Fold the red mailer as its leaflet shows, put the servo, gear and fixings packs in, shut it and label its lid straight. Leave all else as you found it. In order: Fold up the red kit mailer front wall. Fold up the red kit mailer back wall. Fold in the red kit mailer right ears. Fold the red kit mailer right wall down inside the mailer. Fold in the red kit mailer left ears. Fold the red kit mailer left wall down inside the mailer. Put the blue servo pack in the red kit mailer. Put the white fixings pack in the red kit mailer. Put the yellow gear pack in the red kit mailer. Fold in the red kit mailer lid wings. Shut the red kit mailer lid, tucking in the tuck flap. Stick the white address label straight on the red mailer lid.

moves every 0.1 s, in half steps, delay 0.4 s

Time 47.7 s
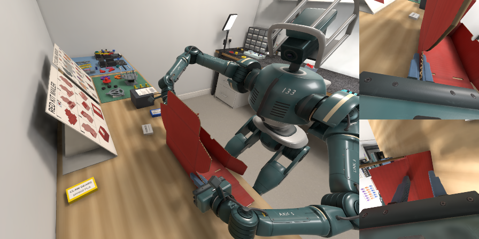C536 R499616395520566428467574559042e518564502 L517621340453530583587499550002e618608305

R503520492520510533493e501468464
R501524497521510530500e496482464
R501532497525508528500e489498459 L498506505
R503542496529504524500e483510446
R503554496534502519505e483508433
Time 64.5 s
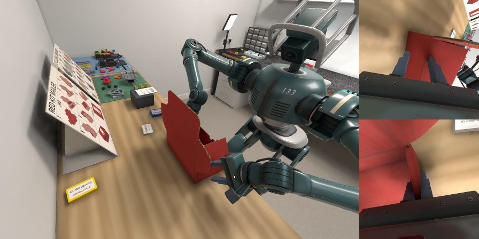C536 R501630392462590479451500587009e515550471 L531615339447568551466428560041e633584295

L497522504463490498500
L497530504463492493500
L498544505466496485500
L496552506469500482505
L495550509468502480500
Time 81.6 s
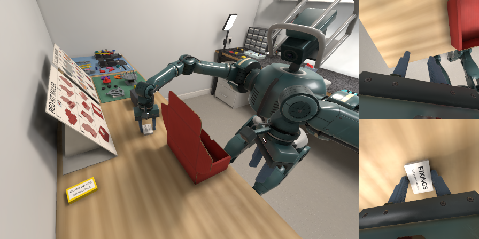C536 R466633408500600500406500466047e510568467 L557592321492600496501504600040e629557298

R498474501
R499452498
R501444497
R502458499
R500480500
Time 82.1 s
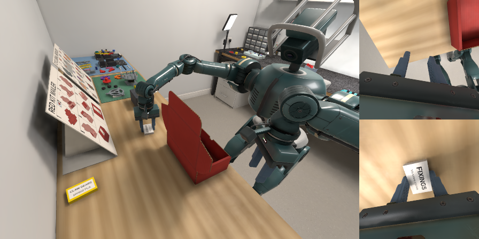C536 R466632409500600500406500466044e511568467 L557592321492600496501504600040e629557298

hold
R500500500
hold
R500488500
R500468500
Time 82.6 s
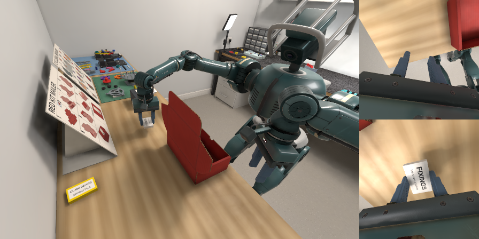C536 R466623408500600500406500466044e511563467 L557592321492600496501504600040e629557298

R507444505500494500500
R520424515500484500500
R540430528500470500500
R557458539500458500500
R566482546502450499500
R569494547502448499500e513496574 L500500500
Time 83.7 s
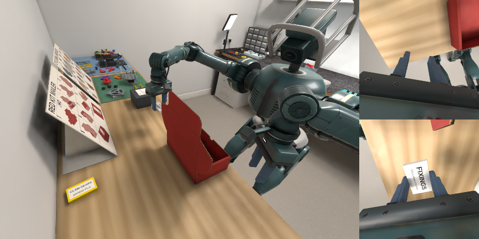C536 R481605419499600500427499432044e515555485 L557592321492600496501504600040e629557298

R548504437499446498500
R541506418499448498500
R539504410500448500500
R540504408500448500500
R538504409500448500500e497490415
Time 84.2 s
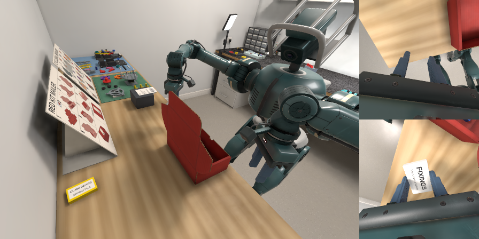C536 R497605422499600500464500407044e517555492 L557592321492600496501504600040e629557298

R538510409500448500500
R538514409498448501500
R531538425497456499500
R521570450497470499500
R510586475500486500500
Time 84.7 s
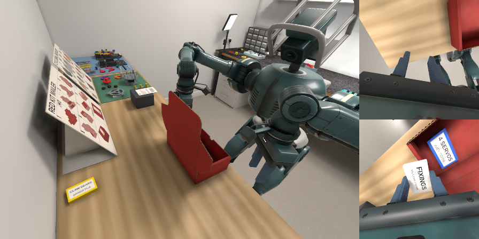C536 R508606399500600501513501401044e514553471 L557592321492600496501504600040e629557298

R505578491
R500558500
R499536503498500501500
R498518501498500501517
R500516500
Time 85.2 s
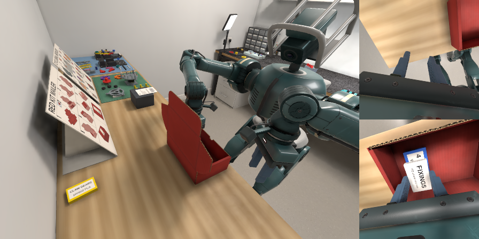C536 R515619380500600500549500413044e513560454 L557592321492600496501504600040e629557298

R500510500500500500500
hold
hold
hold
R499492503
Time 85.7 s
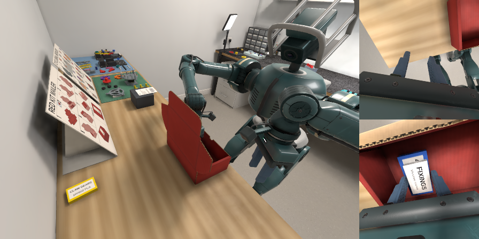C536 R515628380500600500550500413052e513564454 L557592321492600496501504600040e630557298

R500474504e503480505
R502444504
R504414503
R505412502
R505430502
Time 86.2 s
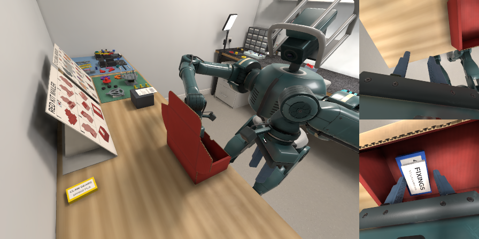C536 R516628380500600500550500413061e513564454 L557592321492600496501504600040e629557298

R503460501
R500482500
hold
hold
hold
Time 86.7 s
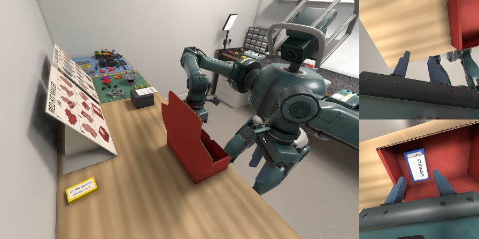C536 R517609381500600500550500413061e515555455 L557592321492600496501504600040e629557298

R497498508500514500479 L495502485500504504540
R493496517500532500500 L486506467501506511540
R489492528498550501500 L475510443505510520540
R486488536498562501500e501482539 L466512425507516528540
R483486539498566501500e504480540 L465512417506516531540
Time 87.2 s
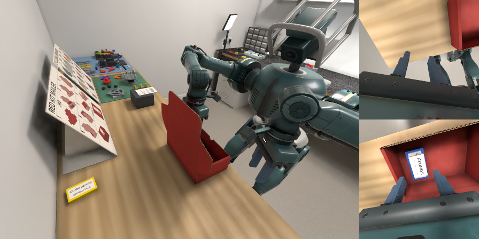C536 R517607381500600500549500413061e515554455 L557592321492600496501504600040e629557298

R483486539499568503500 L464512415506516531540e531526492
R485488538498570501500 L462512416506516531533
R485488538498570501500 L466512419506516531500
R483488539498568501500 L473510438505514524500
R483486539496568502500 L482506458503508516500
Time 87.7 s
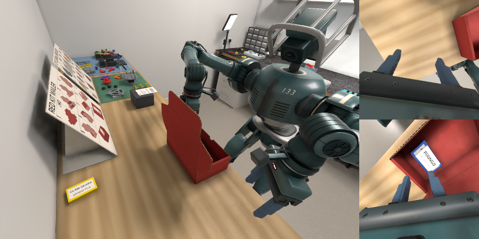C536 R513604389499600499499499400040e515551463 L549595303471596503513501599081e636563295

R484486541496570500500 L491502480502504508500
R484486541496570500500e510486540
R485488538497568499500
R485488538497568499500
R483488539496570500500
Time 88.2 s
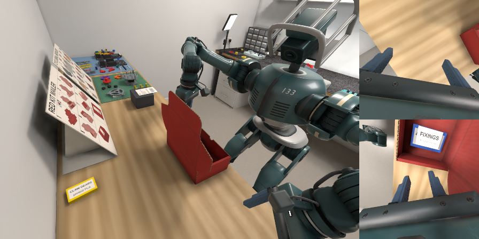C536 R509601400496600498438496421040e516548474 L541597287452587512524500597110e639569294

R483486539496570500500
R485486538496568500500
R485488538496568500500e515492535
R484486541496570500500e517490536
R485486538496566500500
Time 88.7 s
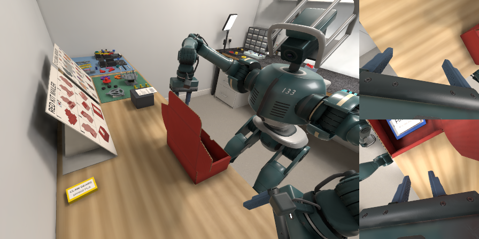C536 R505597411495600496403494476040e519546485 L541597287452587512524500597110e639569294

R489490532496554500500
R492494521497538499500
R494496512499520498500
R497498504500508500500
hold
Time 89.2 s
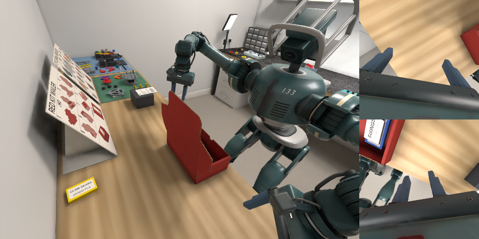C536 R501594421493600495407495537040e522545495 L541597287452587512524500597110e639569294

hold
R500500500500498500500
B502503494
B505508482
B510514469
B514519457
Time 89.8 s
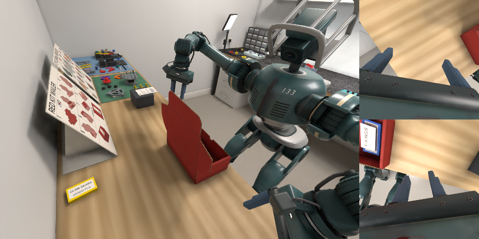C536 R500593423492600496413496550040e523545497 L541597287452587512524500597110e639569294

B517523448
B520527438
B523529432
B525531428
B526533424
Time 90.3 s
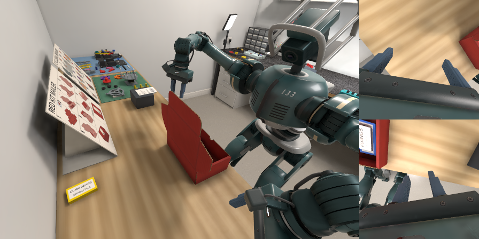C536 R500593428492600496417496556040e529545500 L529597288453587516532500595110e627569287

B526533424
B525532425
B523530430
B521528435
B519525443
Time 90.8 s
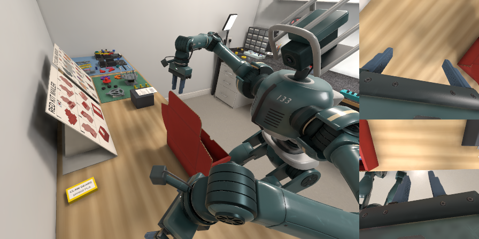C536 R500593440491600498434496575040e547545502 L493597298459587528556500583110e588569272

B515520454
B511515465
B507510476
B503505490
hold
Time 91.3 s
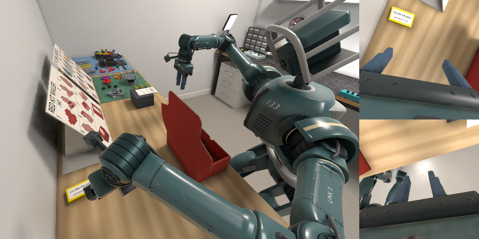C536 R504593452491600500456496590040e565545501 L461597316467587537575500566110e546569267

hold
hold
hold
L483500501
L462500505
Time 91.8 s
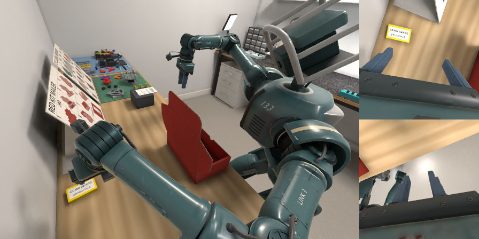C536 R506593456491600501463496593040e571545499 L453597323470587540580500560110e534569268

L436500510
L419500512
L413504513
L415510512
L434538510
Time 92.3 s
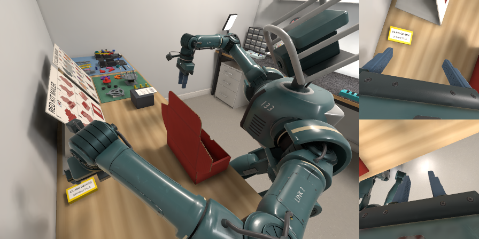C536 R506593456491600501463496593040e571545499 L449597324470587540580500560110e531569271

L454568506
L476586500
L491590500
L499576498
L500554500
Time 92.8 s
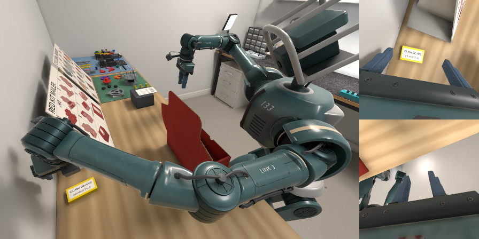C536 R506593456491600501463496593040e571545499 L428600327471587540580499560110e517569293

L500528500
hold
hold
L504514498
L505528496
